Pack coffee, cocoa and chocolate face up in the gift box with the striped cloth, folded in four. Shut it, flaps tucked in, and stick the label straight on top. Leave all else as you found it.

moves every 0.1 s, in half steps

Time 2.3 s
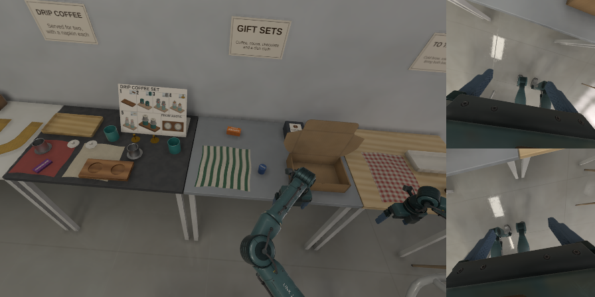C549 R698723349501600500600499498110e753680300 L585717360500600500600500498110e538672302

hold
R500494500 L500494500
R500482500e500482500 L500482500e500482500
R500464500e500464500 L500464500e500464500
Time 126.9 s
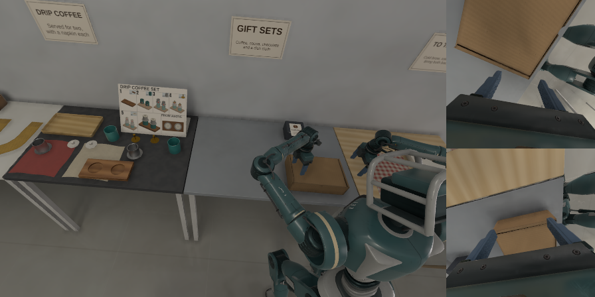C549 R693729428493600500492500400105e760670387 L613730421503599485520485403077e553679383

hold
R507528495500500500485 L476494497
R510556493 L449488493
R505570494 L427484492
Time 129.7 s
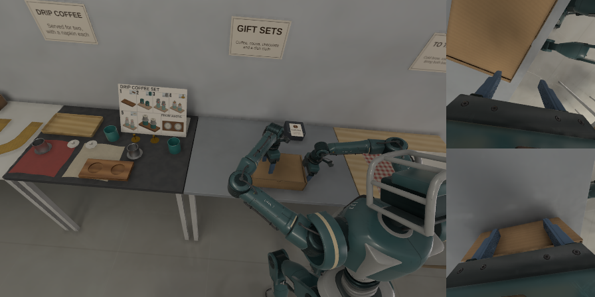C549 R631756431493600500492500400090e707679416 L571722416503599485520485403077e529677362

R438500506
R438500506
R438500506
R437500504
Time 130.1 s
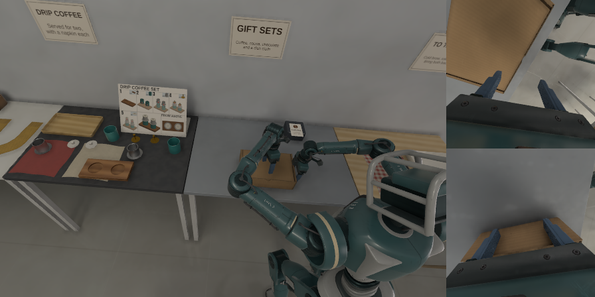C549 R617756433493600500492500400090e693681415 L571722416503599485520485403077e529677362

R440500505
R440500505
R445498504
R468494503
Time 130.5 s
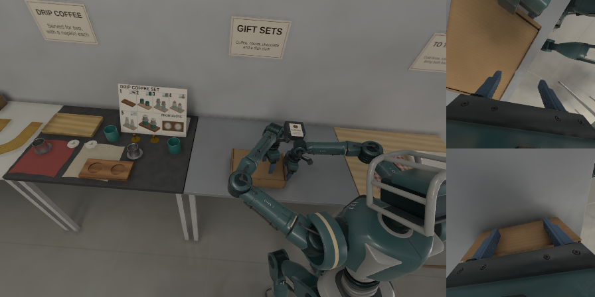C549 R605755433493600500492500400090e680684413 L571722416503599485520485403077e529677362

R494488502
R508474502
R514462500
R512442499e516460501
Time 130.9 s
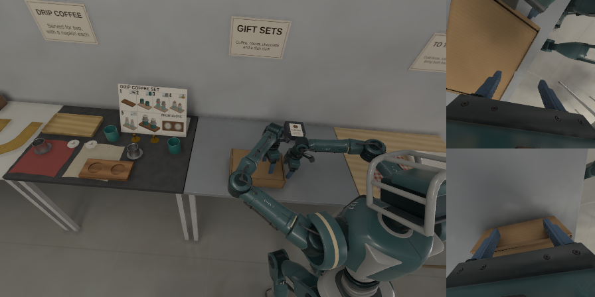C549 R607749433493600501492500400090e681681413 L571722416503599485520485403077e529677362

R509428499
R507430500
R506444501
R502468499
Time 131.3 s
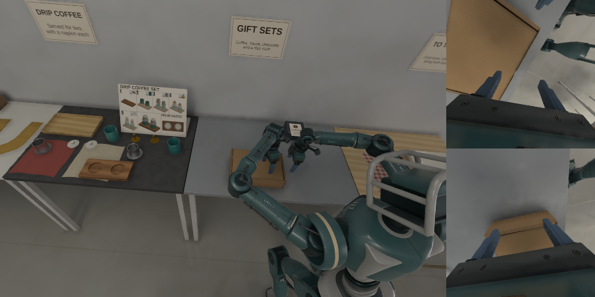C549 R608734433493600501492500400090e684672413 L571722416503599485520485403077e529677362

hold
hold
hold
B500502495
B501507482
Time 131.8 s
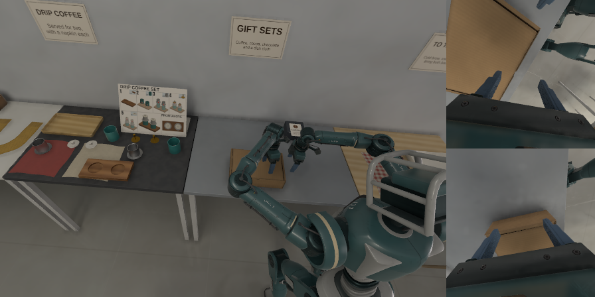C549 R608734433493600501492500400090e684671412 L571722416503599485520485403077e529677362

B502514465
B503519450
B503522442
B503523441
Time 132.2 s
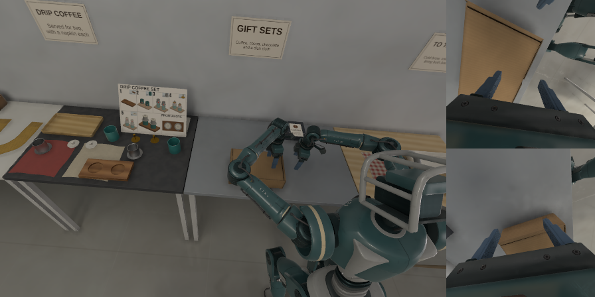C549 R618734437493600502478500402090e690671406 L578722426501599485506485401077e529677378

B503521447
B502516460
B501508478
hold
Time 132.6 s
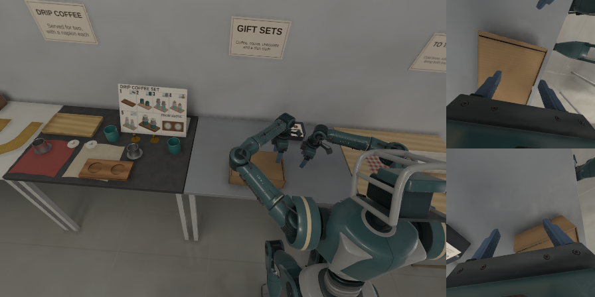C549 R626734440493600502466500406090e694671400 L585722433499599485494485401077e531677392

hold
hold
hold
hold
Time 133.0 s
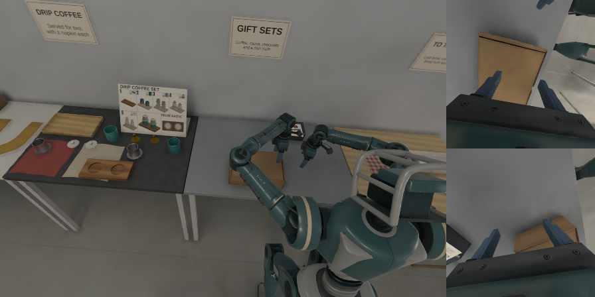C549 R626734440493600502466500406090e694671400 L586722433499599485494485401077e531677392

R511476498 L500500500500500500460
R525454495 L502502503503500501460
R558456489 L518510519516498501460
R591474484 L537520540530496501500
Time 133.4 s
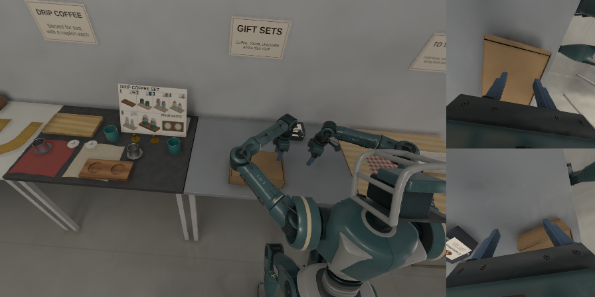C549 R635727438493600503466500406090e701667399 L588723436498600493495493400050e531677392

R609486482 L552526559544496501500
R610492480 L562530569553496503500
R609492482 L564532575557494502500
R609494482 L565532577560494503500
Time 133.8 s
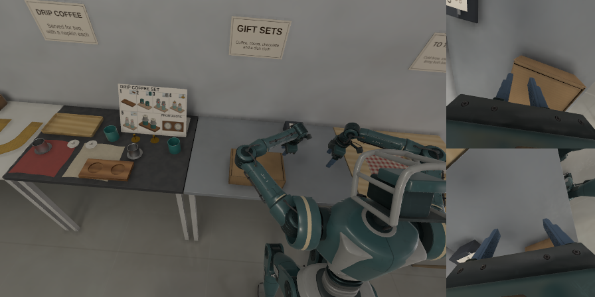C549 R659724434493600503466500406090e723666392 L601730452496595532499532405032e537680397

R609494482e585498451 L566530576560494503500e547514526
R606494481e579498446 L568526575559494501500e554516529
R606492481e575504444 L565526574559494501500
R609494482e570506440 L565526574560494503500
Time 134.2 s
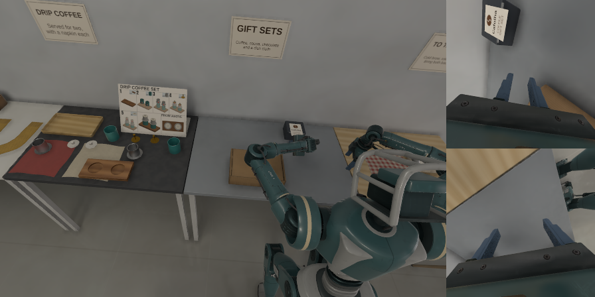C549 R683723430493600503466500406090e742666380 L616736468492572569502570428032e549684403

R607494483e563512440 L566524571560494503500
R600494483e556514440 L566522569560494503500
R582494485 L565520567559494501500
R561496490 L562520562556494500500
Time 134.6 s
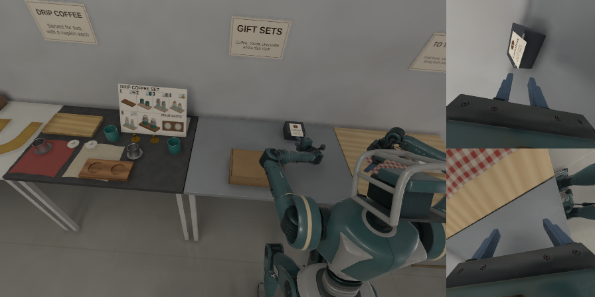C549 R703722426493600502466500406090e754669367 L630741483487536593503593464032e568695407

R531498496 L548516549546496503500
R509500499 L535510534533498502500
L518504519520498501500
hold
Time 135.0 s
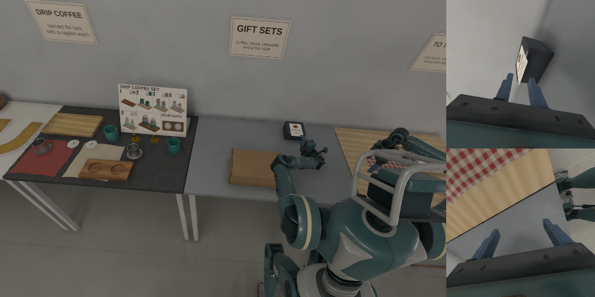C549 R706722426493600502466500406090e756670365 L637743489485516598502599485032e583703406

hold
hold
hold
L497508521
L497514541500502500500
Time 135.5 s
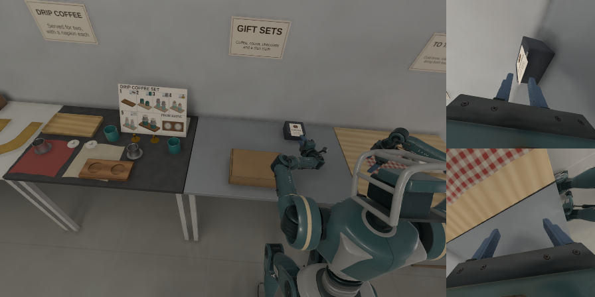C549 R706722426493600502466500406090e756670365 L636744491485515598502599485032e584704406

L498512543
L499506537
L498502533
L496502527
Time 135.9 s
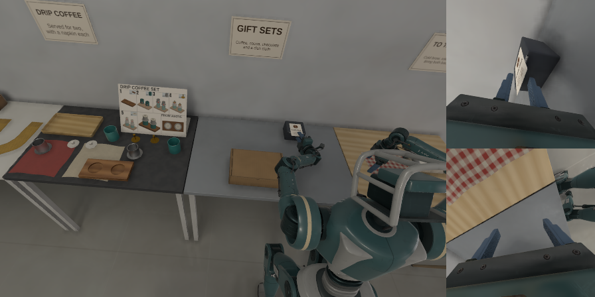C549 R706722426493600502466500406090e756670365 L636746500486515598502599485032e589706404

L499500516
hold
hold
hold
L498500501500500500468
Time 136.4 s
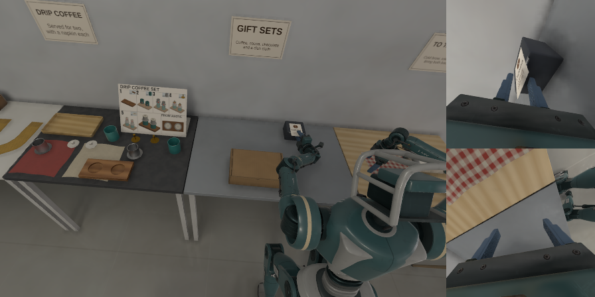C549 R706722426493600502466500406090e756670365 L636746502486516598502599485032e590707404

hold
hold
hold
hold
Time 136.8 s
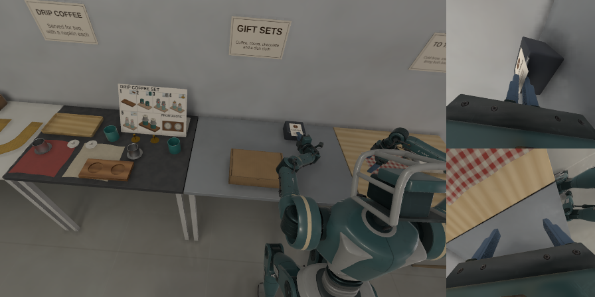C549 R706722426493600502466500406090e756670365 L635746502486516598502599485005e590707404

hold
hold
hold
L499494484498500497500
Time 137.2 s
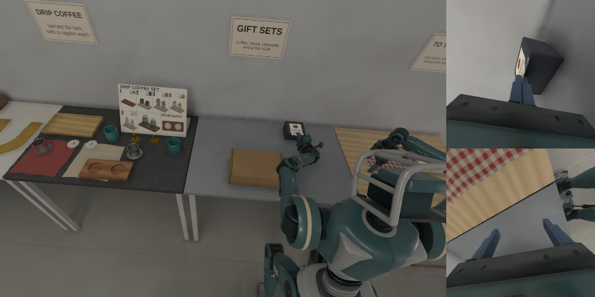C549 R706722426493600502466500406090e756670365 L635745502486515598501599485000e590707404

L499484470e466478511
L497468468e464470510
L497458475499500498500e468468510
L499446477e470464509
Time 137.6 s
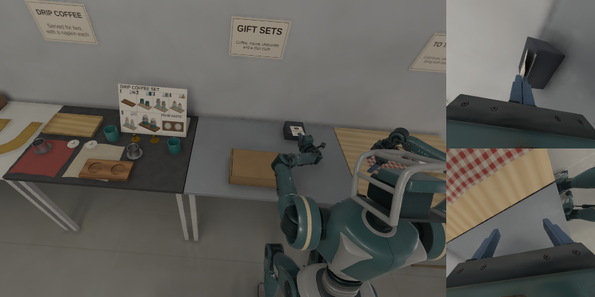C549 R706722426493600502466500406090e756670365 L635739496486516598503599484000e583701406

R500500500 L499436474e472460509
L502436467502502499500
L504446456502506499500
L511458432500516500500
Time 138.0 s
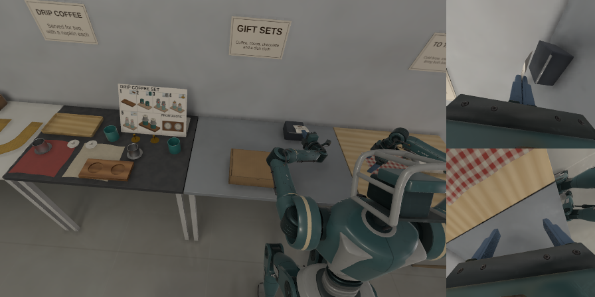C549 R706722426493600502466500406090e756670365 L635726488489516598503599484000e575693408

L518474410501526502500
L523484399503530501500e449478496
L525486395502530499500e455480494
L524486394502530499500e467486494
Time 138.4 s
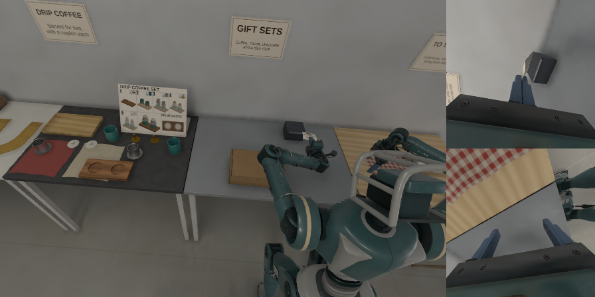C549 R706722426493600502466500406090e755670365 L640721466510515598500599485000e564688407

L524486394503530501500e469488494
L524490397503530501500e479494495
L523490402503528501500e483492497
L520490419502522499500e492490498
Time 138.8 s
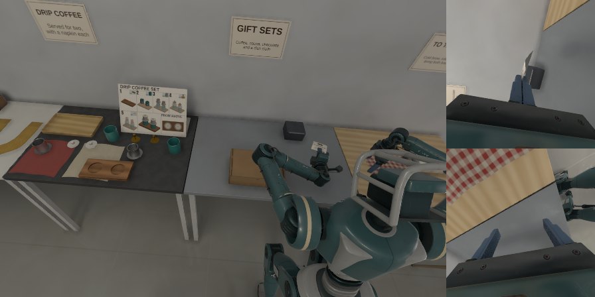C549 R706722426493600502466500406090e756670365 L645718443531514594496599487000e558686406

L514492442502516499500e493498500
L509498470500510500500e499500498
L503500491
hold
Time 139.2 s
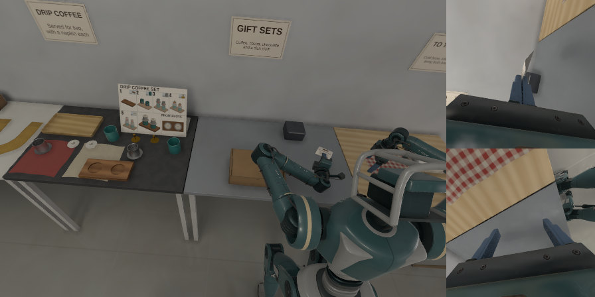C549 R706722426493600502466500406090e756670365 L647717435539513591496599487000e558685406

hold
B500500501
B501502508
B502505521
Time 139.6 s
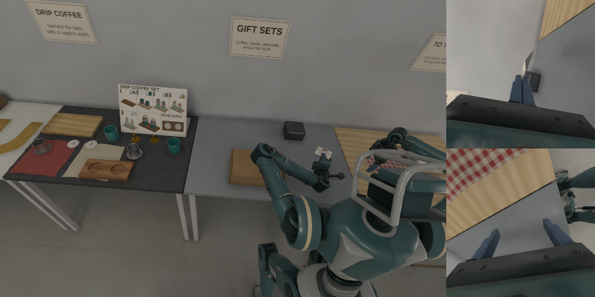C549 R704722427493600502468500405090e755670366 L645717436537513592496599487000e557685405

B502510535
B503514548
B504516558
B505518566
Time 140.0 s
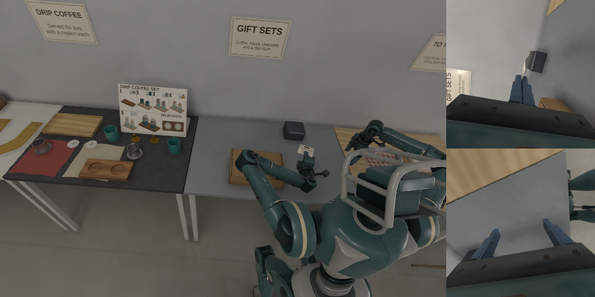C549 R679722438493600501483500401090e741670384 L619717438522513597498599487000e540685395

B505519571
B504520571
B504519568
B504518564
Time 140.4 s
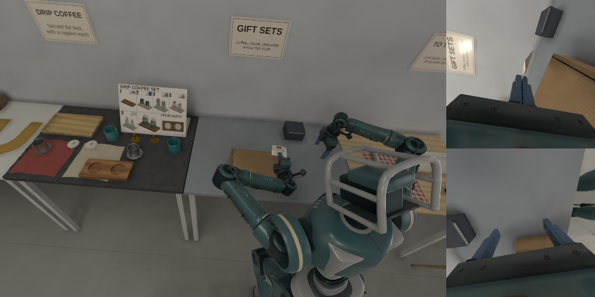C549 R643722447493600499505500400090e715670408 L584717434501513599501599487000e516685375

B504515556
B503512545
B502508532
B501505518
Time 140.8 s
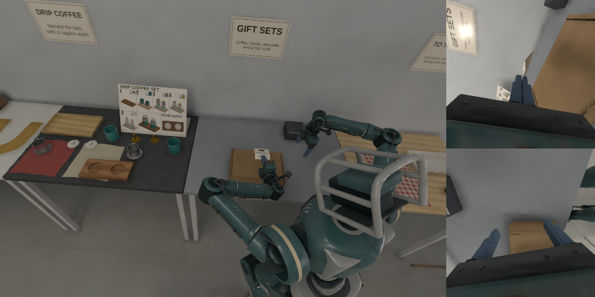C549 R621722449493600498517500401090e695669420 L565717428489513598503599487000e503685359

hold
hold
hold
hold
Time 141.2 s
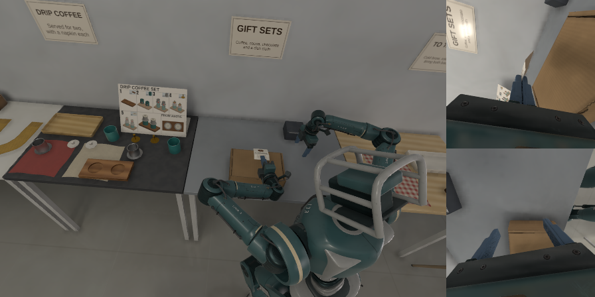C549 R621722449493600498517500402090e694670421 L565717428488513598503599487000e502685358

hold
R490500500500514500460 L499520498501498502500
R478500500501530502460 L499540498501496502500
R470498501501540502460 L499548498
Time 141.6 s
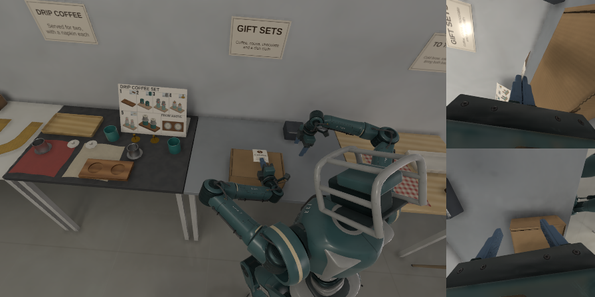C549 R618722449492600500502500400074e692669421 L565722428487513598502599487000e503688359

R465498502501546502460 L499550498501498502500
R462498502502550503465 L500546500e509526506
R461498500502552503500 L500538500e509516506
R464498500502552503500 L500520500
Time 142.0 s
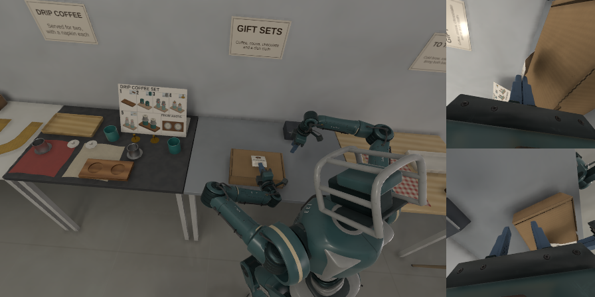C549 R609721449491600505465502406038e686667423 L565731427486512598502599488000e505694360

R464498500502552503500
R462498502502552503500e466482506
R464498500501552502500
R464498500501552502500
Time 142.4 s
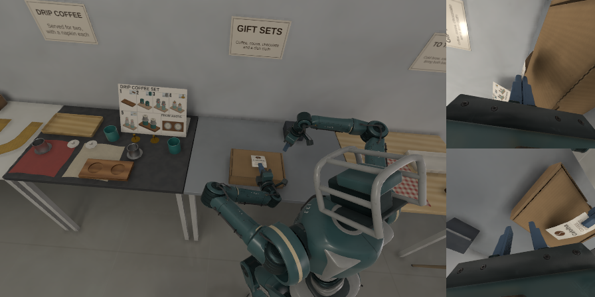C549 R601721449493599510431502428035e679664425 L565732428486512598502599488000e505694360

R464498500502552503500
R464498500502552503500
R464498500502552503500
R464498500501552502500
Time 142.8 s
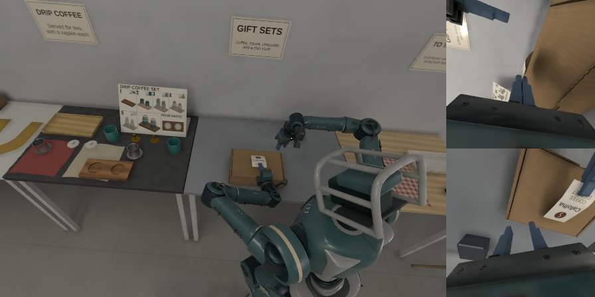C549 R593720449495599514408501460035e670662426 L565732428486512598502599488000e505694360

R464498500501552502500
R467498501504550502500
R467498501504548502500
R473498499501540502500
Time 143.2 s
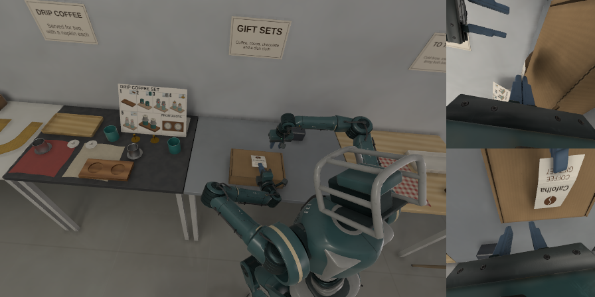C549 R585720449500599517400501496035e660660426 L565732428486512598502599488000e505694360

R480500499501530502500e473490496
R490500500501516502500
R497500499
hold
hold
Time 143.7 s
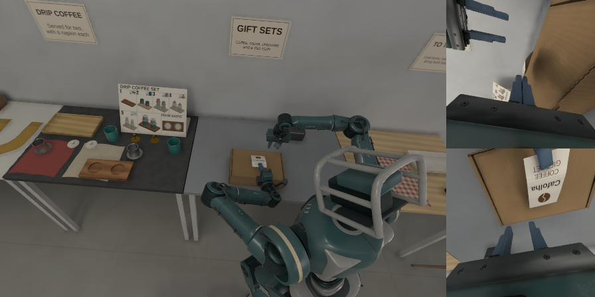C549 R584720449501598518400500507035e656659426 L565732428486512598502599488000e505694360

R483514500 L499516503
R463528499 L499530506
R451538499 L499534506500502500500
R448540499 L499530506
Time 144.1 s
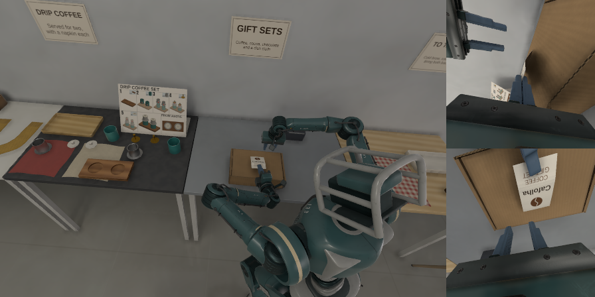C549 R577725449501598517400500507035e650661426 L564737428486512598501599488000e506698360

R450542501 L501520504
R454542500
R466542499
R480542499
